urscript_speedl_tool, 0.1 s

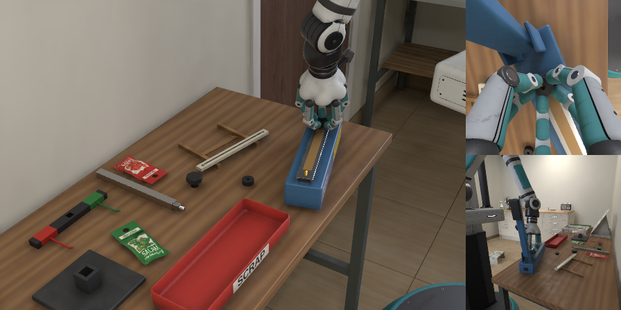R 187 639 1128, 9 95 30, -10 30 -95, 18, tips 0 -15 144, 19 -7 146, 12 14 145, -11 13 144, -17 -7 144. Base. Camera 731, -1 54 84, 100 3 0

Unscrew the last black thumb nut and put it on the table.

speedl(in_tool([-0.003, 0.005, -0.016, 0.00, 0.00, 0.00]), a=5)
rq_move(221)
set_thumb([0.000, 0.000, 0.000])
set_index([0.000, 0.000, 0.000])
set_middle([0.012, 0.006, 0.001])
set_ring([0.000, 0.000, 0.000])
set_little([0.000, 0.000, 0.000])
set_base([0.000, 0.000, 0.00])
